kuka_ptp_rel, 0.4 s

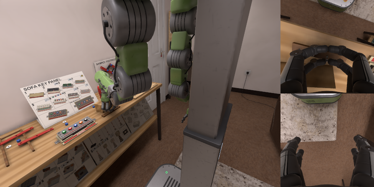R joints 94 -14 3 76 159 76 65, 66 -423 609, 0 0 -100, 100 -1 0, 126, tips 18 -74 147, 18 74 147, -18 74 147, -18 -74 147. L joints -20 7 36 54 139 122 83, 511 31 845, -4 -1 -100, -26 97 0, 0, tips 18 8 130, 18 -5 130, -18 -10 131, -18 9 131. Torso joints 764. Base. Camera -181 475 1330, 60 -68 -43, -78 -62 -9

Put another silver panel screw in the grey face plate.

L: PTP_REL {A1 0.16, A2 -1.34, A3 3.18, A4 0.90, A5 -2.62, A6 4.35, A7 -2.26}
